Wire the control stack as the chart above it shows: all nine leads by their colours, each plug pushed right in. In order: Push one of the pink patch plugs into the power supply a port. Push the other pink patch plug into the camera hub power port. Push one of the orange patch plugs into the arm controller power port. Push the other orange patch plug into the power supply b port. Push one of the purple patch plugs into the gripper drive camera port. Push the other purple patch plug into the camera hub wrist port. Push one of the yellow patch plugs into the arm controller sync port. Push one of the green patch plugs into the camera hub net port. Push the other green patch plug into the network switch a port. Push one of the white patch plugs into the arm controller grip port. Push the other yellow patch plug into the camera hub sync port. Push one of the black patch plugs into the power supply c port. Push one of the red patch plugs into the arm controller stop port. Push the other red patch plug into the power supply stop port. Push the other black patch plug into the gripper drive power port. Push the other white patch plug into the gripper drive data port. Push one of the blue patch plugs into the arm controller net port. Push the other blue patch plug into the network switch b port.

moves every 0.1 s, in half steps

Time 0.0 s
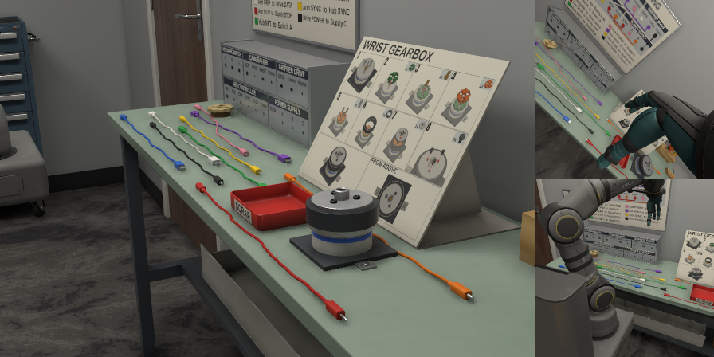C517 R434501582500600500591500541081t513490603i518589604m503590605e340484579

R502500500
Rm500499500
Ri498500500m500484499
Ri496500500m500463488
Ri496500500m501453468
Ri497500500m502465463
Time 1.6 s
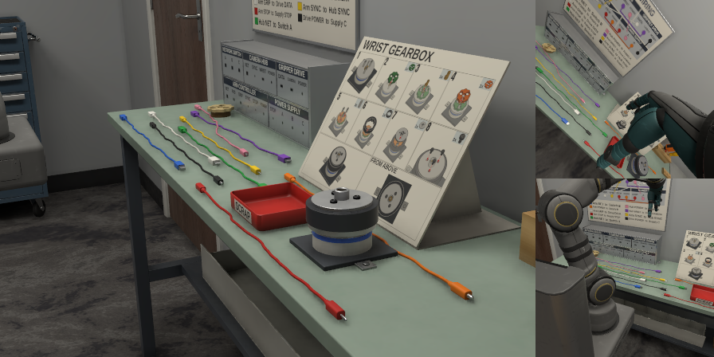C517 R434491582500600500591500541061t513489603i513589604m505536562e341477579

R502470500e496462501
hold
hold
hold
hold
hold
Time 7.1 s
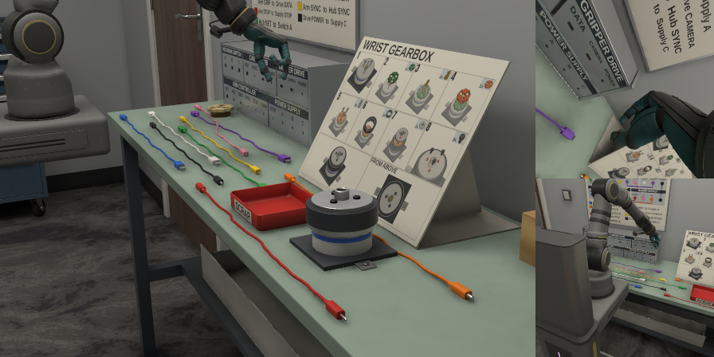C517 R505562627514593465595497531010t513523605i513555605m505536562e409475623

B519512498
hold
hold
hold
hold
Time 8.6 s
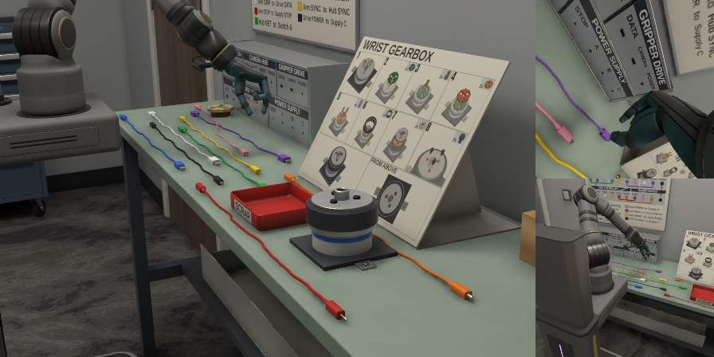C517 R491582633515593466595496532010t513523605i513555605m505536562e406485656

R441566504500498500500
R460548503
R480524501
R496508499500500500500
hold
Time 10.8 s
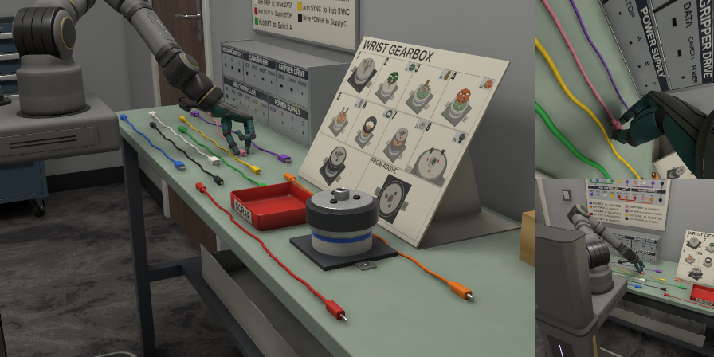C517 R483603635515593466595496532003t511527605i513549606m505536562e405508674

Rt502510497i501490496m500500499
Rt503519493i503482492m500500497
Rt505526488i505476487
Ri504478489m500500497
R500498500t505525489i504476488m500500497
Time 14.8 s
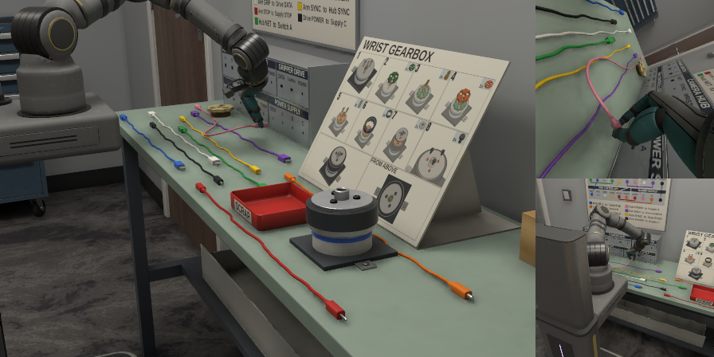C517 R493596667529595511466500594001t512529605i514547606m505538553e428511662

R523500511500496500500i504476487
R516498506t504522491i503478489
R511498502t504514495i502485494
Rt503512496i501488495
R502500500
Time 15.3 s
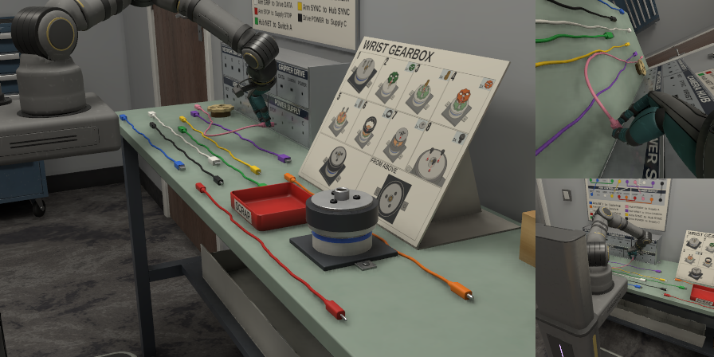C517 R497596669529595511464500593002t512528605i516547606m505538553e431513661

hold
hold
hold
R507498502501500498500
R514498505
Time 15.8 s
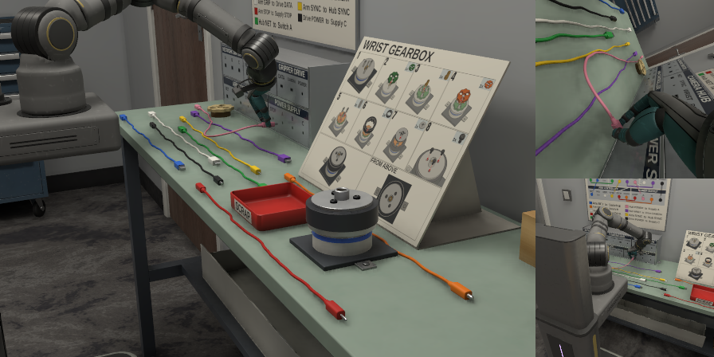C517 R497596669529595511464500593002t512528604i513548606m505538553e431513661

R516498506501500498500
R516498506
R515498505500500498500
R515500505
hold
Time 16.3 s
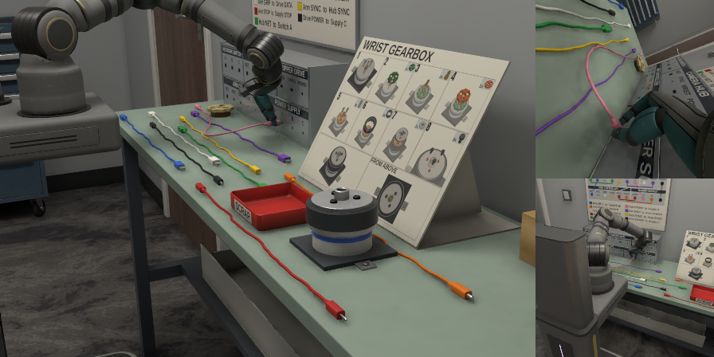C517 R500596671530595512464500593002t512528604i513548606m505538553e432514660

R506500501t502513496i502486495
Rt502516495i503484494
Rt502518494i503481492
Rt503520492i504479490
Rt503523491i503477489
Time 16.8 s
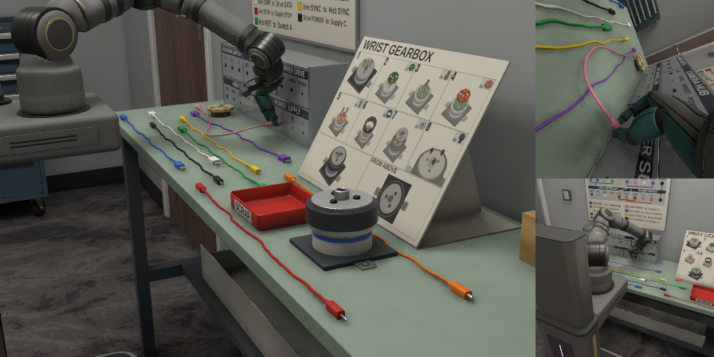C517 R501596671531594512464500593001t513528605i516547606m505538553e432514660

Rt503525489i502475487
Ri504476487
Rt504528487i505473485
R509500502t505531485i506470482
R515498505t505531484
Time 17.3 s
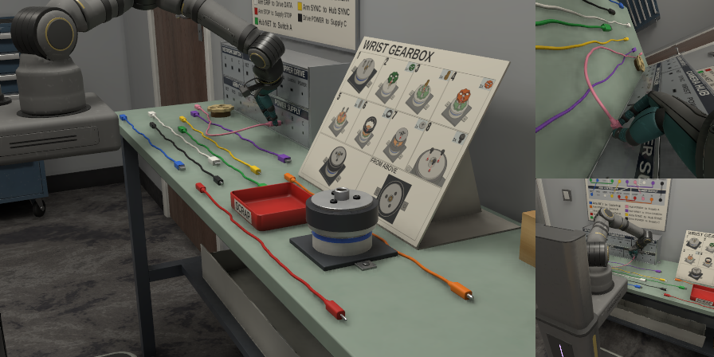C517 R501596671531595512464500593001t512529605i514546606m505538553e432514660

R522498505t505532484
R524500505
R522500505
hold
hold
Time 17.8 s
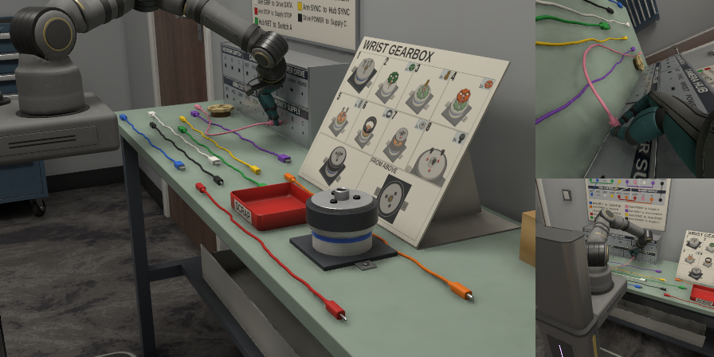C517 R502595672530595512463500593001t516529605i514547606m505538553e434515659

R516502500
hold
hold
hold
R512500499
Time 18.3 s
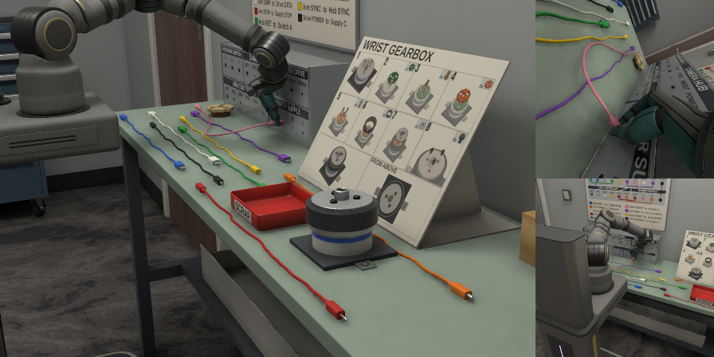C517 R503596672530595512463500593000t517529605i514547606m505538553e434516659

hold
R510500498
R501500496
R490500492
R490500492
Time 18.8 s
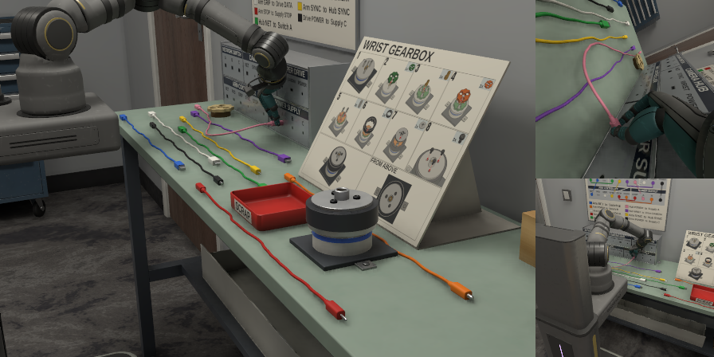C517 R503596672531594512464500593000t515529605i513547606m505538553e433515659

hold
hold
hold
R497498497t502517494i503483493
R500498498t501500500i500499500
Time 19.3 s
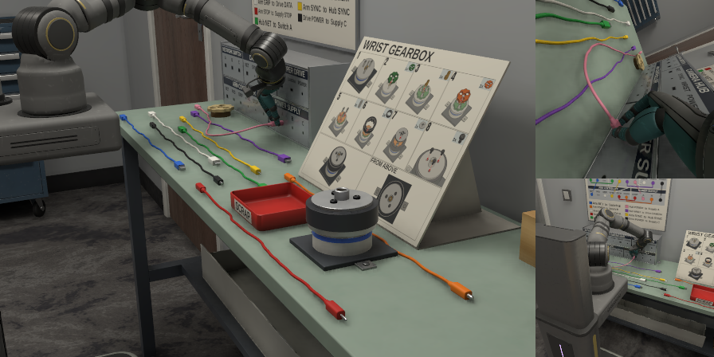C517 R502596671531594512464500593001t513529605i514547606m505538553e433515660

Rt500499500i499501500
Rt500499500i499501500
R500496498t500499499i500501499
R497490497t500498499i500502499
R490476494t500494500i499507499m500499504
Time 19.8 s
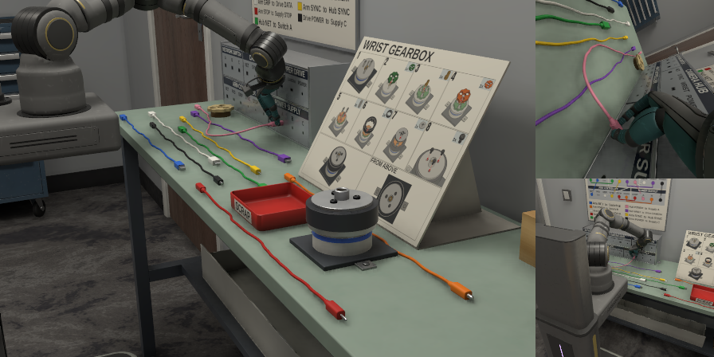C517 R502595671531594512464500593005t513526604i514550606m505538553e433514660

R477460491t500496500e477472508
R457448484m500498504e462456511
R438446480500502502500i500501500m500500505e450446514
R430454500498512509500
R432468527497522515500m500501503
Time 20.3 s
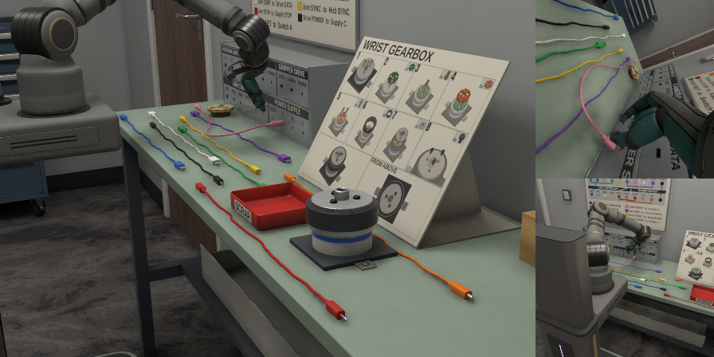C517 R492585669530595511466500594011t513522604i513556605m505536560e424504662

R445484554494530520500t500501500m500500502
R459496568495534522500m500500502
R466502574497536523500
R469504575499536523500e458500520
R469502575499536523500
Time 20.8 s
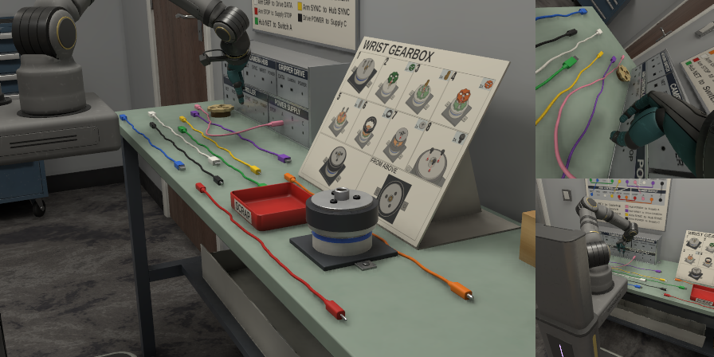C517 R481584683515599502492499600010t513523604i513556605m505536562e411500667

R469504575501536522500
R470504573503536522500
R470504573505536521500
R470502573505536521500
R470502573505536521500e470506511
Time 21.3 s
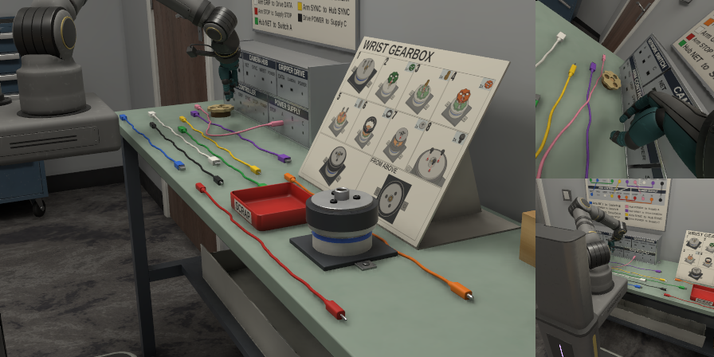C517 R473585701498600502521499598010t513523604i513556605m505536562e404500670

R468504571507536521500e470508513
R468504571509536520500
R468504571510536518500
R470504571510536518500
R468504571512536518500
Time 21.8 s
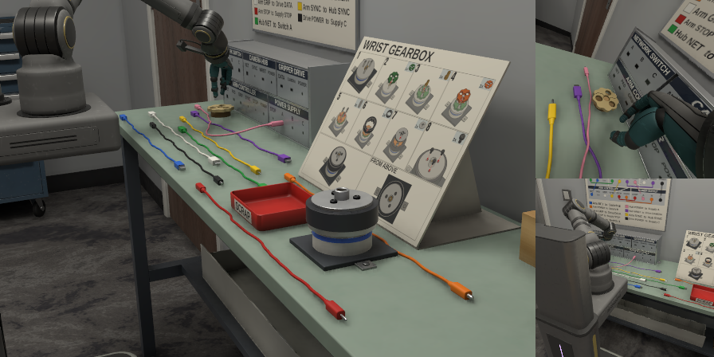C517 R465586718484598511549498587010t513523604i513556605m505536562e398501672

R469504569514536517500
R467504570516536517500e475510508
R467504570516536517500e474512510
R469506569516536515500e476514510
R471508569518536514500e480514509
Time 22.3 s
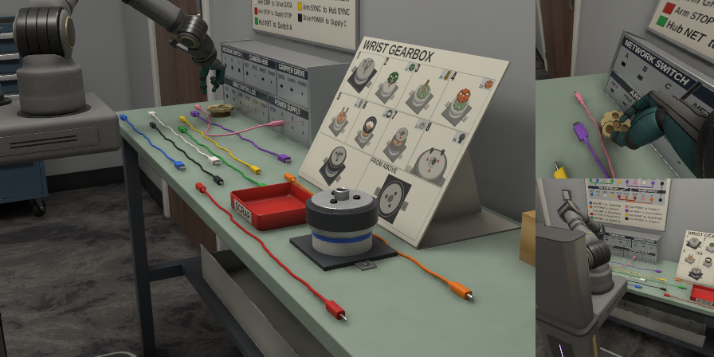C517 R458587735476593528572497569010t513523604i513556605m505536562e392503674

R475514566517536512500e482518510
R476518561519536512500e482522512
R481522558519536512500e481532517
R484524555521534509500
R488522544516528506500
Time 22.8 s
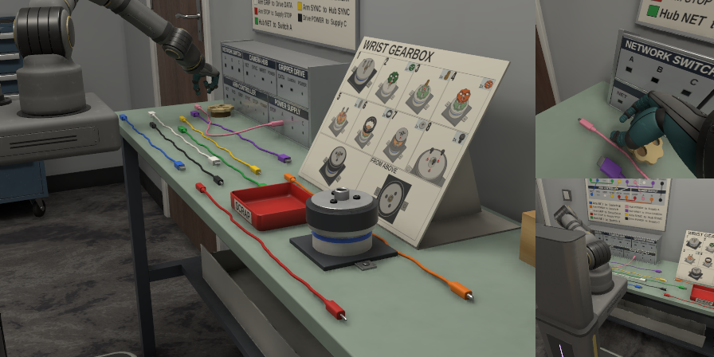C517 R453591751478585548589497546010t513523604i513556605m505536562e388509677

R493516530511520504500
R497508515507510502500
hold
hold
hold
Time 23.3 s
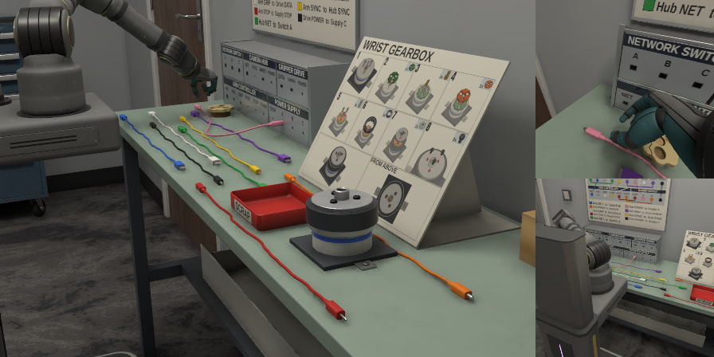C517 R452593755481582554593496537010t513523604i513556605m505536562e387512678

R493510514
R487522530
R481530542500502500500
R481530542
R485530530
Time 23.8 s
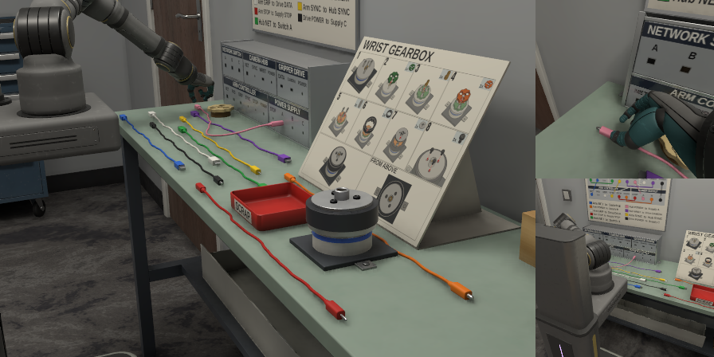C517 R448599763482582554593496537010t513523604i513556605m505536562e388517680

R490530519
R496528509
R499524502
R502514500
R501506498
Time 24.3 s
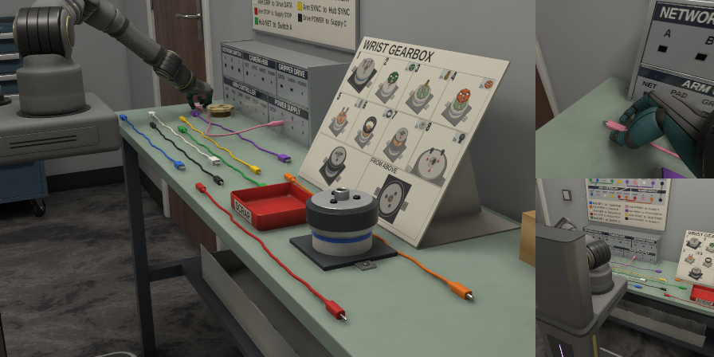C517 R447604764482582555593496537010t515524604i513556605m505536562e388522681

Rt498499500
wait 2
Rt498503500i500496500
hold
Ri500495500
Rt498504500i500495500
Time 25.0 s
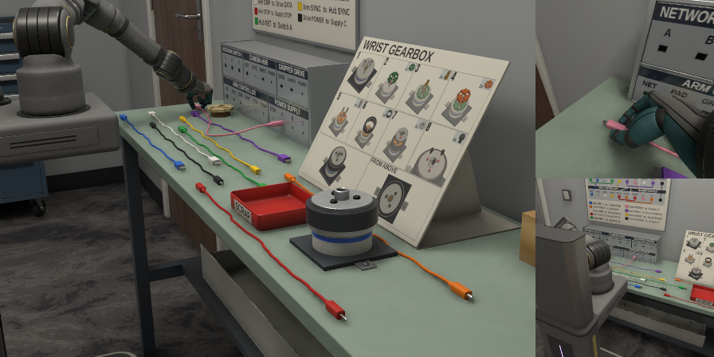C517 R447604764482582555593496537007t515525604i513552605m505536562e388522681

Ri501495500
Rt498504500i501495500
Rt498505500i501495500
Rt498505498i500495498
Rt499514495i502487494m500500498
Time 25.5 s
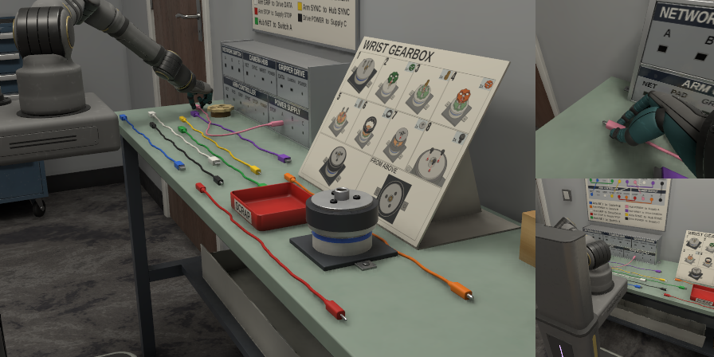C517 R447604764482582555593496537003t515526605i513547606m505536562e388522681

Rt500522491i504480490m500500497
R502498500t500524490i504479489
R502488500t500524490m500500497
R502474500e497482497
R501458498t500517494i502485493m500500497
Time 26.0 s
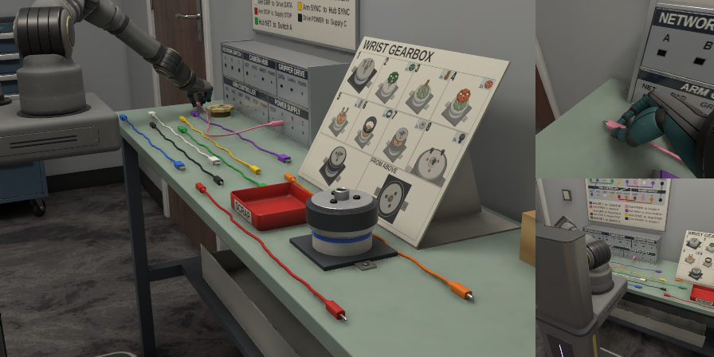C517 R447601765482582554593496537001t514528604i514546605m505537558e388521681

R501458498t500510497i501491497
R501472498m500500497
hold
Rm500500498
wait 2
Rm500501499
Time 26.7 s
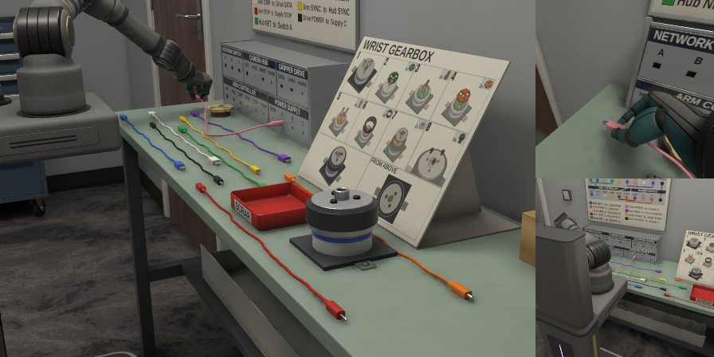C517 R447597764482582554593496537002t514528604i513547605m506537554e389516680

R489484490500506500500
R469460474500520500500
R459436458500532500500
R468428444498540500500t501512496i502488495m500500499
R493430436498542500500t502514495i503486494
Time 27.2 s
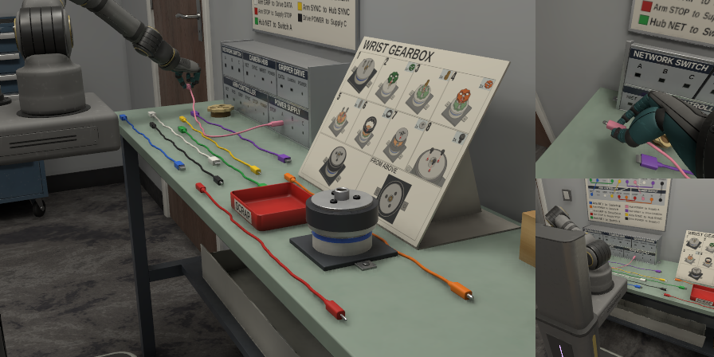C517 R441586757493582557598496518002t514528604i514547605m506538553e379507675

R520438429499544502500t502517494i503484493
R541446424498542500500t502519493i503482492
R551456420499540502500t502521491i502480490
R552466416498540500500t502523490i503478489e506462472
R548476410499540502500e502468475
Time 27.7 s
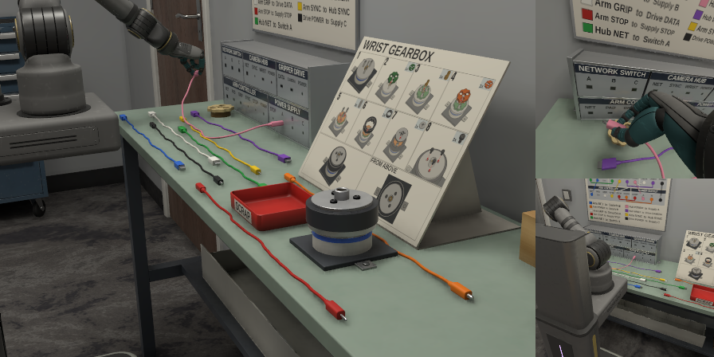C517 R451575739510582556599497485001t515529604i514547605m506538553e376495668

R543482405498540500500e497474478
R538488402498538500500e491480481
R536494401498538500500e490484484
R534496401499538502500
R534496401499538502500
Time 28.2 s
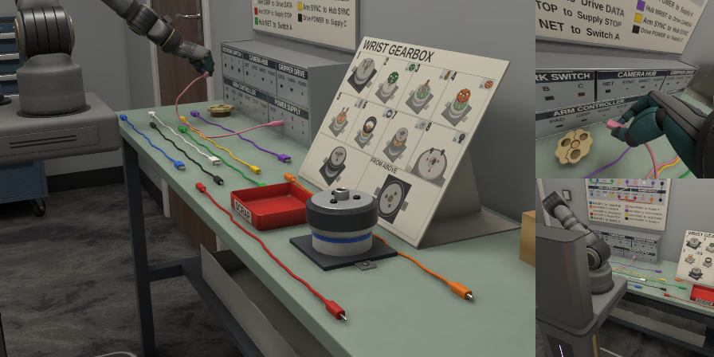C517 R459573717525583550590498456001t515529604i514547605m506538553e374490663

R534496401499538502500
R534496401498538500500t502519493i503481491
R534494401498538500500t502517494i503483492
R534496403498538500500t502519493i503481491
R537496405499538502500t502517493i503483492
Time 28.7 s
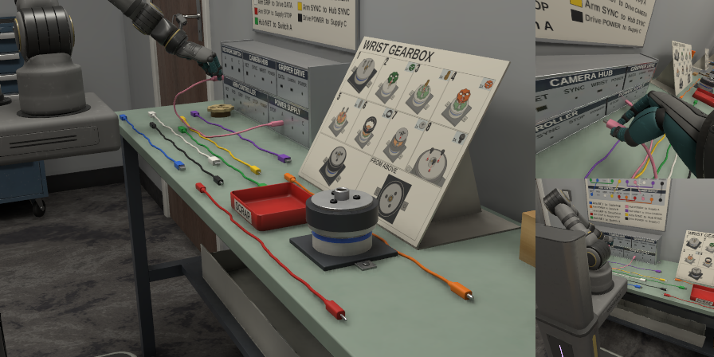C517 R467572694538584539573499432002t516528604i514547605m506538553e375487660

R546500417500540502500t500510496i502490496
R556502435500542502500t500510497
R567506455500542500500t499510497
R574508474500540502500
R571510489500532502500
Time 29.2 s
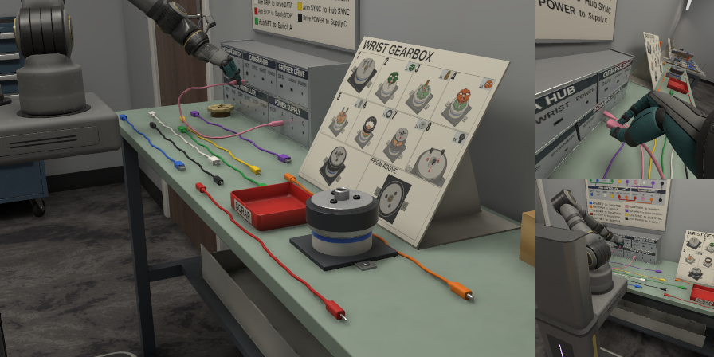C517 R481573682548584526547500412002t516528604i514547605m506538553e384490665

R561508498500524502500t500513496i502488495
R546506503500514500500t500515495i502486494
R534500506t500518494i503483493
R526498506t500520492i503481491
R518498506t499513496i502487495
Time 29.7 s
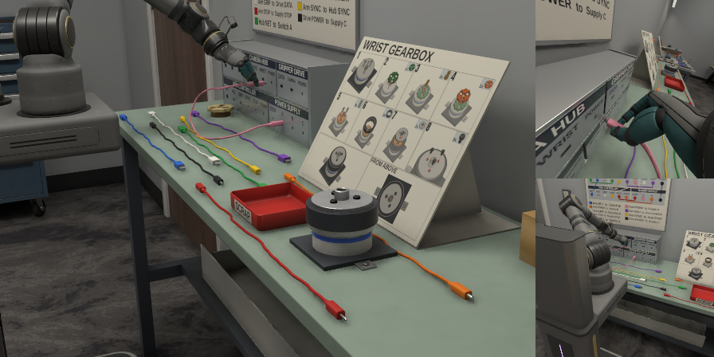C517 R491574682550584521539500408001t516529604i514547605m506538553e394495669

R511500504t499509497i502490496
hold
hold
hold
hold
hold
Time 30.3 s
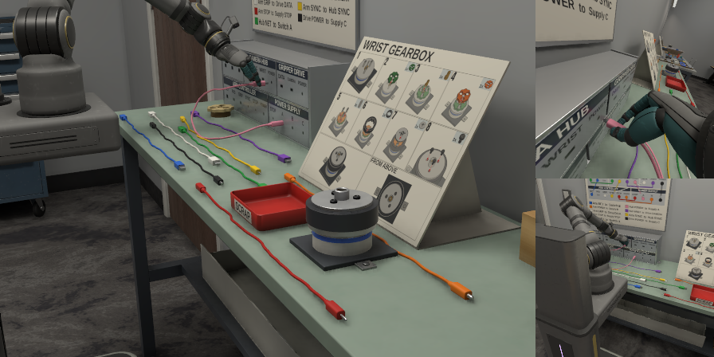C517 R492574683550584521540500408002t516528604i514547605m506538553e394496669

R505498503501500494500
R508498508504500489500
R511498510
R512498507
R514498505
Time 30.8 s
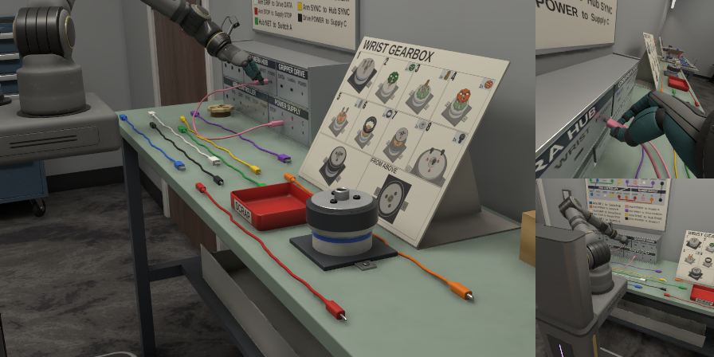C517 R494574685554581522540499408002t516528604i514547605m506538553e394498671

R511500504
R511500504t500511497i502488496
Rt500514495i503486494
Rt500516494i503484493
R504500501t501518493i503481491
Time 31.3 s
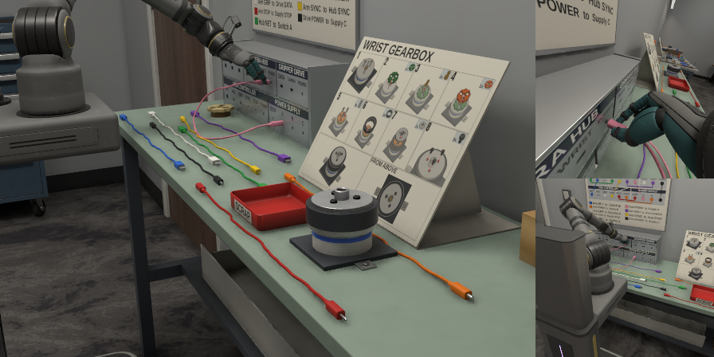C517 R494574685554581522539499408002t515528604i518547605m506538553e395498671

Rt501520492i501479490
Rt501522491i501477488
Rt502522491
hold
Rt503525489i505475487
R507500504t503528486i506472484
R510500506t503529485
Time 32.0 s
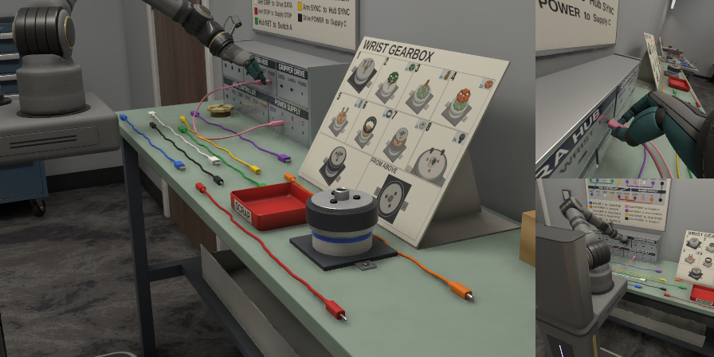C517 R495574685554581522539499408001t514529604i513547605m506538553e395499671

R513502509i506471483
R515502511
R519502512
R520502514
R520504514
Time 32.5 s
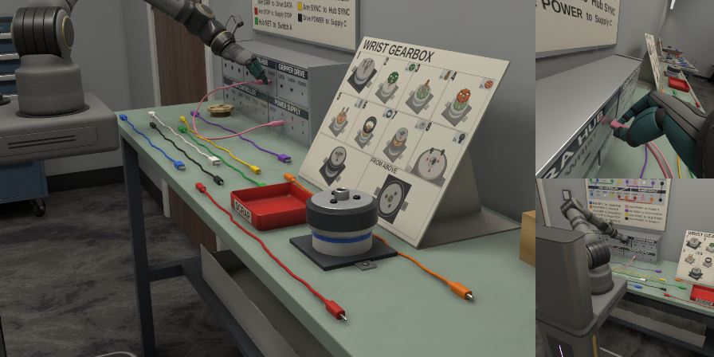C517 R496574686554581522539499408000t511530603i513548605m506538553e396499671

R517504512t505527486
hold
hold
hold
hold
R510502508
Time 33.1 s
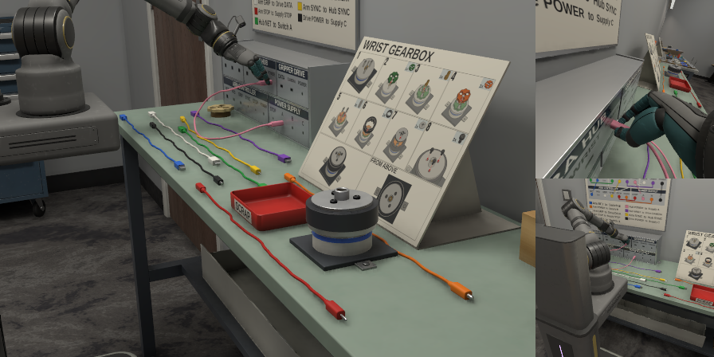C517 R497574686554581522539499408000t511531603i513549606m506538553e397500671

R512502505
hold
R510502506
R500502502
R493502498
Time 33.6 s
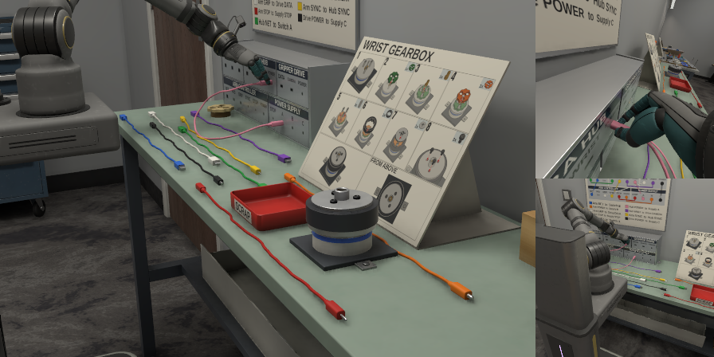C517 R497574686554581522539499408000t510531603i513549606m506538553e397500671

R493500498
hold
R498500499
hold
hold
R500500500t501514495i502483493
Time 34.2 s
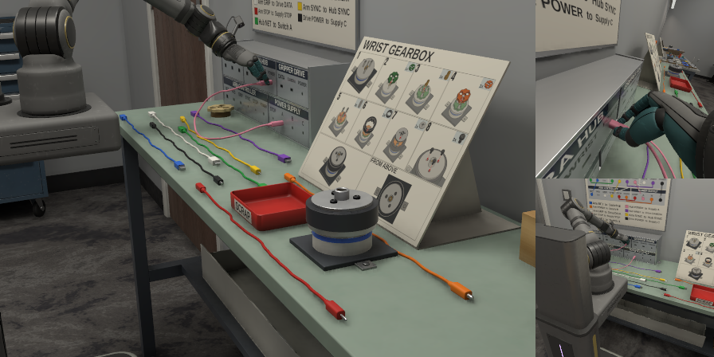C517 R496574686554581522539499408000t513531603i514549606m506538553e396499671

R502500501500500500500t499500500i500499500
Rt500499500i501501500
Rt501499500i501501500
R500498498t500498500i500501500
R497494497t501497500i500502500e500490492
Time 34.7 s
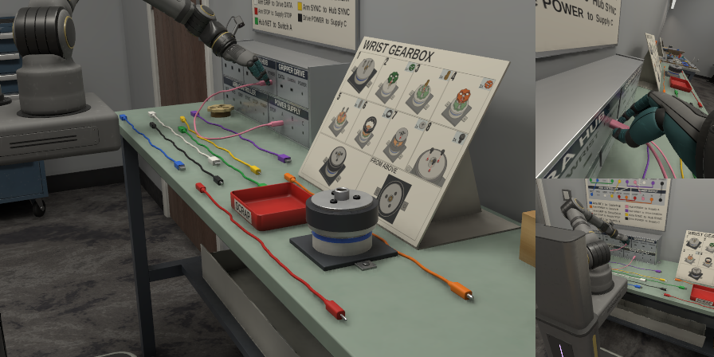C517 R496574686554581522539499408004t512528604i514552606m506538553e396499671

R486478493t500495500i499505499m500499504
R472464486
R454450478t500497501i499503500m500499507
R440448473500498500500
R446458474500486500500i500499500m500500504
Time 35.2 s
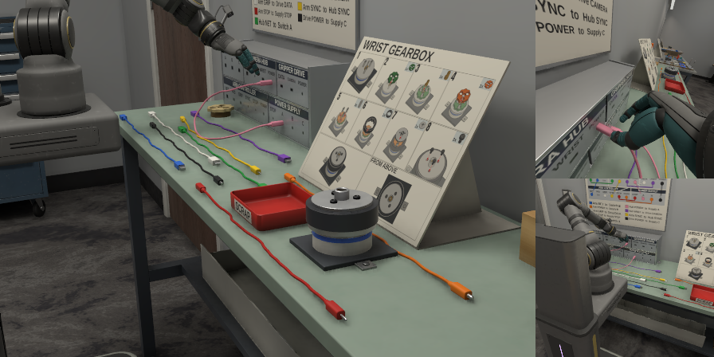C517 R489566683554581523540499408011t512523604i513557606m506536559e389491665

R462474478498472500500
R482490484498462500500m500500502
R491498488498458500500
R494500491498458499500
R494502491498458499500
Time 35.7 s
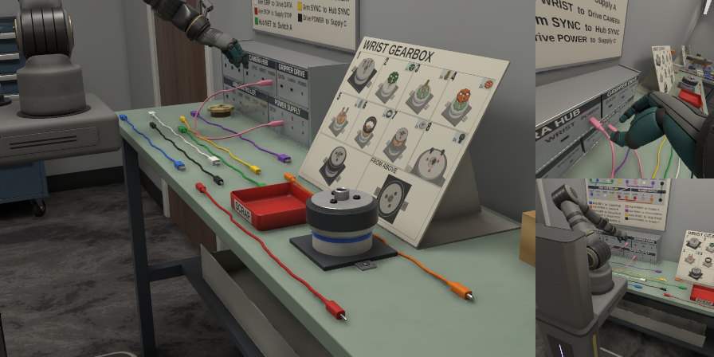C517 R483563680546581536564498423010t512523605i513556605m506536562e382484657

R496502493498458499500
R498502492500458500500
R501502494500458500500
R501504494500458500500
R503504495498456499500e497516521
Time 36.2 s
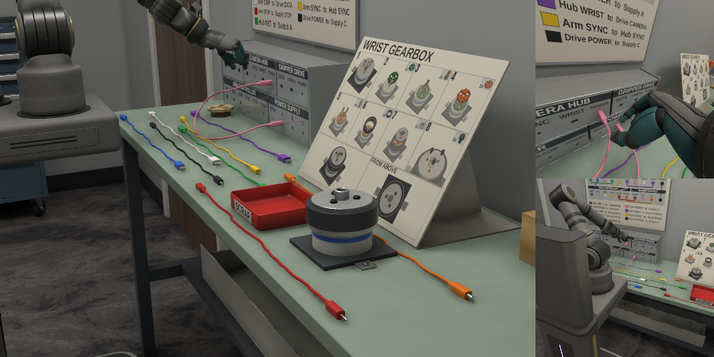C517 R481563679532581548586497449010t512523605i513556605m506536562e379483656

R507504496500456498500
R507504496500458498500
R505504497500458500500
R501502496500458500500e528510514
R501502496500456498500
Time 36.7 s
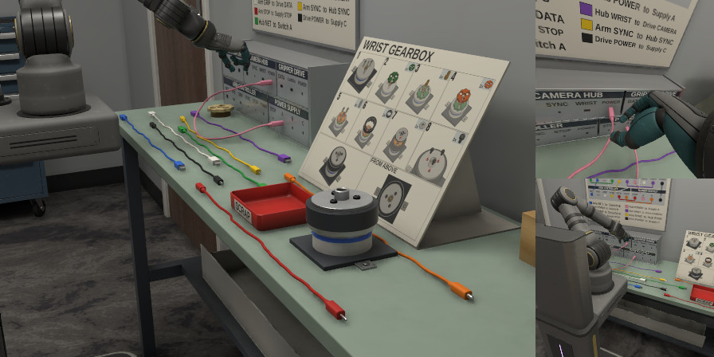C517 R481564679515582556598496481010t512523605i513556605m506536562e383487661

R505502497500456498500
R508504500500456498500
R508504498500458500500
R503504497502458500500e554508503
R496502493502458500500
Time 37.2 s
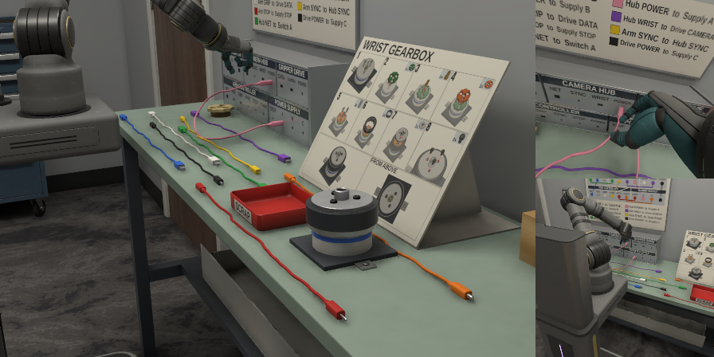C517 R482565679496582557599494515010t512523605i513556605m506536562e394488662

R492502492501458498500
R489502490500466500500
R490502492500476500500
R493500496500488500500
hold
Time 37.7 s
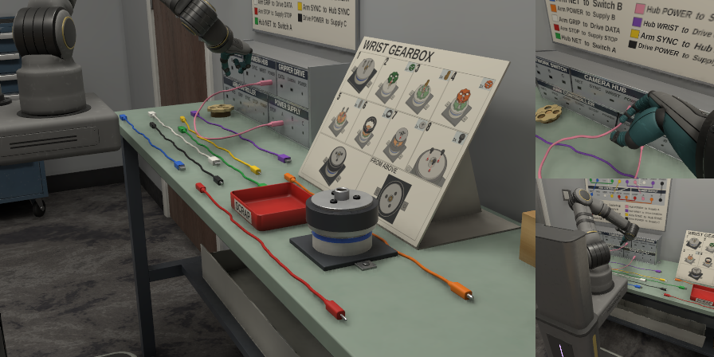C517 R479566677483582555592493538010t512523605i513556605m506536562e402489662

hold
R501500498
hold
B500499500
B497491500
B492479500
B489470500
